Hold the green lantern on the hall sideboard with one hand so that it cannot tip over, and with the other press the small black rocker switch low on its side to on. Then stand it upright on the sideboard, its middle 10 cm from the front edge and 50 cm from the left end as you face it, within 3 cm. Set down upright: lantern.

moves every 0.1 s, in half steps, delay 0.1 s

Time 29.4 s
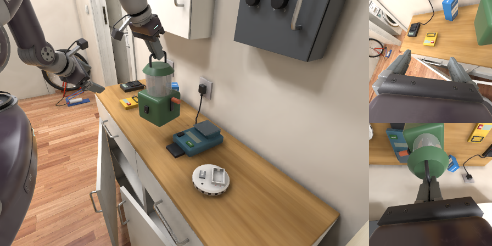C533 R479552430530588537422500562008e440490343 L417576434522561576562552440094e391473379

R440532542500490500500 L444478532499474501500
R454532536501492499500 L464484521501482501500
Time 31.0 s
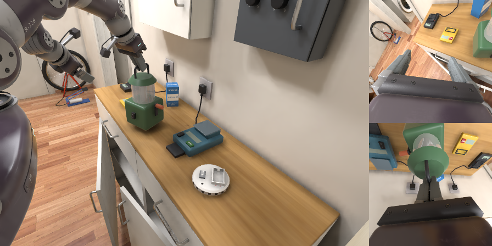C533 R463568445526588540417500556008e434503355 L405572442506562578572552453094e385471379

hold
hold
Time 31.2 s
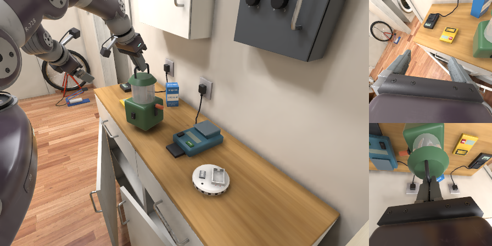C533 R463568444526588539417500556008e435503355 L405572442506562578571552453094e385470379

hold
hold
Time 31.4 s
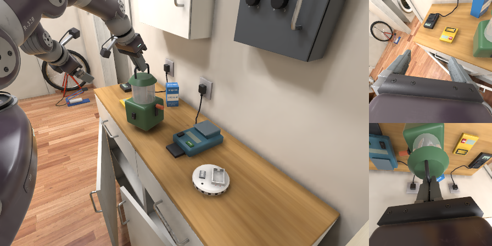C533 R463568444526588539417500556008e435503354 L405572441506562578571552453094e385470379

R499496496
R497504494
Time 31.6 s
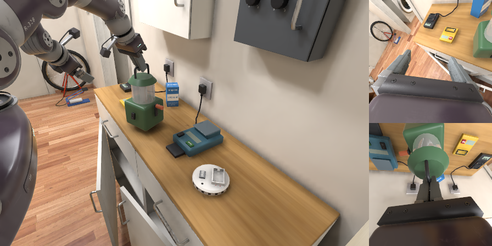C533 R463568444526588539417500556008e435503354 L405572442506562578572552453094e385470379

R497512494
R497512494
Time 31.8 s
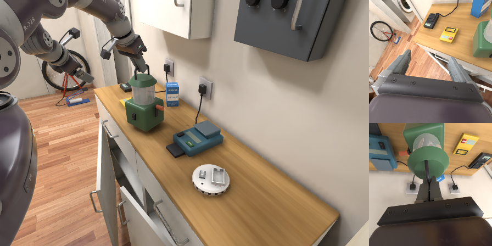C533 R463570444526588540417500556008e435504355 L405572442506562578572552453094e385470379

R498508493
R498502493
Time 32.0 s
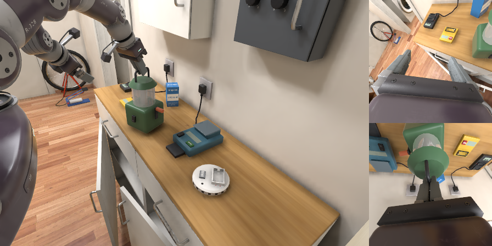C533 R463572445526588540417500556008e435504355 L405572442506562578572552453094e385470379

R498496493
R497494494
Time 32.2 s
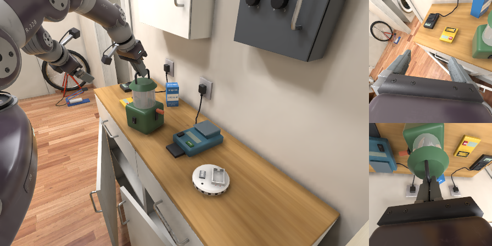C533 R463573444526588539417500556008e435505355 L405572442506562578572552453094e385470379

hold
hold
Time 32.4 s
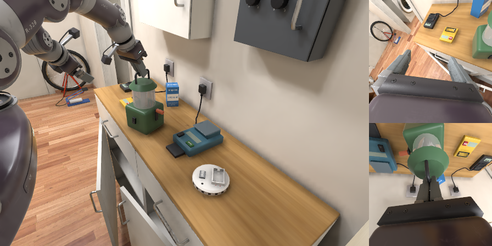C533 R463573444526588539417500556008e435505355 L405572441506562578572552453094e385470379

R499500496500500500532
R499496496500500500540 L499496496
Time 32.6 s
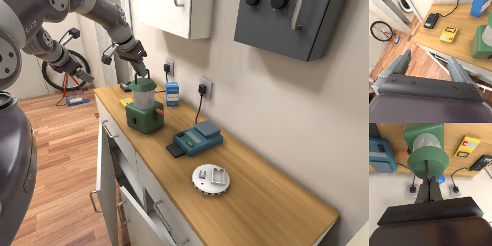C533 R463573444526588539417500556008e435505355 L405572442506562578572552453094e385470379

R494488489500500500540
R491474483500500500540
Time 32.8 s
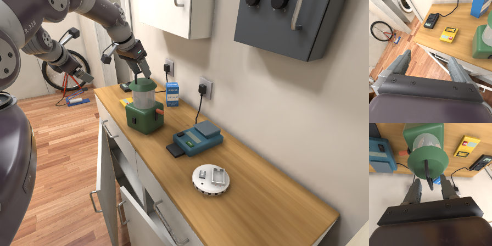C533 R462572444526588540417500556062e435504355 L404572441506562578572552453094e385470379

R484454471500500500532
R474440458
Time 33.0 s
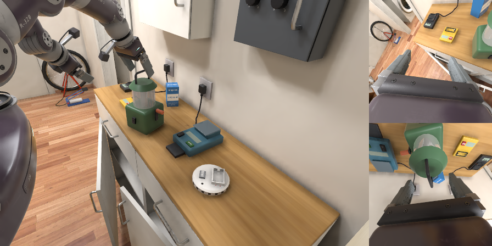C533 R461569442526588540417500556094e434502354 L405572441506562578572552453094e385470379

R468434450
R466440448
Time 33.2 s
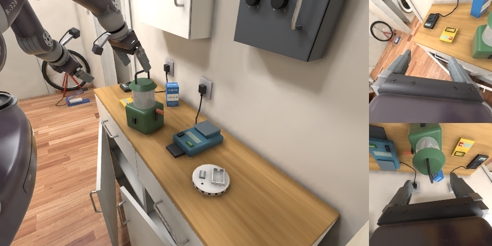C533 R458562438526588540417499556094e433496350 L405572441506562578572552453094e385470379

R474456458
R482472469
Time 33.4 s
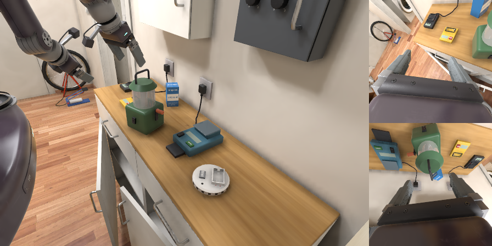C533 R455556433526588540417499556094e430489344 L404572441506562578572552453094e385470379

R491486483
hold
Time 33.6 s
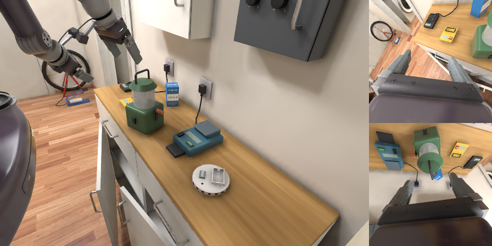C533 R453554430526588540417500556094e429485341 L404572441506562578572552453094e385470379

hold
hold
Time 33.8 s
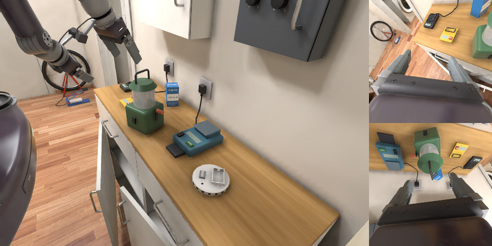C533 R453554430526588540417500556094e429485341 L404572441506562578572552453094e385470379

R499498496
hold
hold
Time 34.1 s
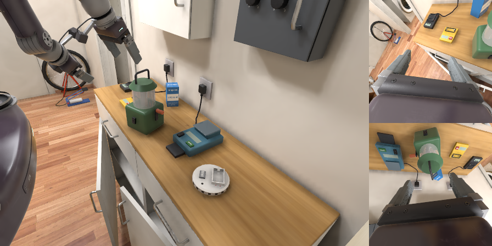C533 R453554430526588539417500556094e429485341 L404572441506562578572552453094e385470379

R500498497
hold
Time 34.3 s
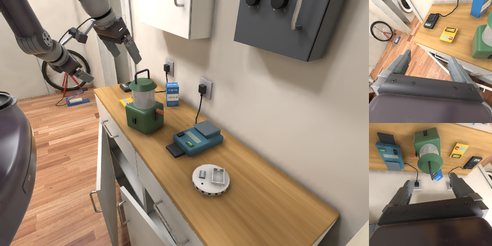C533 R453554430526588539417500556094e429485341 L404572441506562578572552453094e385470379

hold
hold
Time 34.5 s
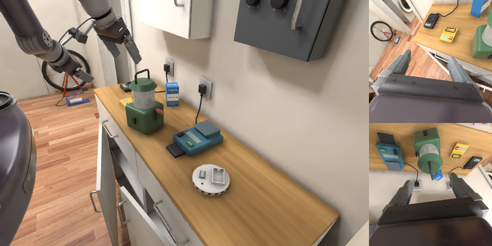C533 R453554430526588539417500556094e429485341 L404572441506562578572552453094e385470379

hold
hold
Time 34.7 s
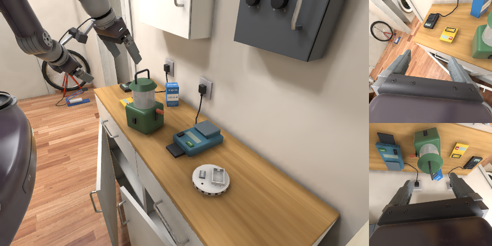C533 R453554430526588539417500556094e429485341 L404572441506562578572552453094e385470379

hold
hold
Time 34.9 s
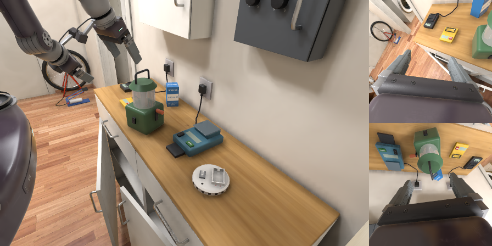C533 R453554430526588539417500556094e429485341 L404572441506562578572552453094e385470379

done
